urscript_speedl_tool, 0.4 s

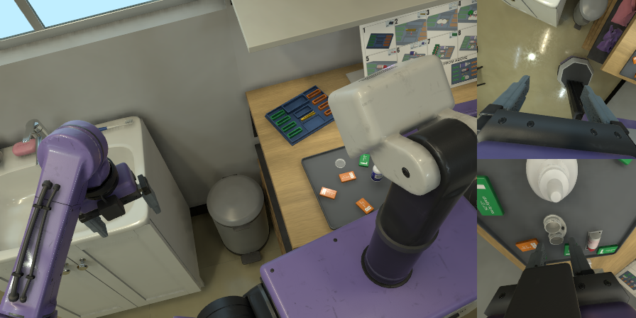R 374 990 617, 37 93 10, -26 0 96, 43. L -295 623 321, 0 100 0, 92 0 40, 94. Base. Camera 1827, -12 82 56, 99 14 0

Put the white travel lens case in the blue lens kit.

speedl(in_tool([0.003, -0.001, 0.012, 0.00, 0.00, 0.00]), a=5) # right
rq_move(137) # right
speedl(in_tool([0.000, 0.000, 0.000, 0.00, 0.00, 0.00]), a=5) # left
rq_move(0) # left
set_base([0.000, 0.000, 0.000])
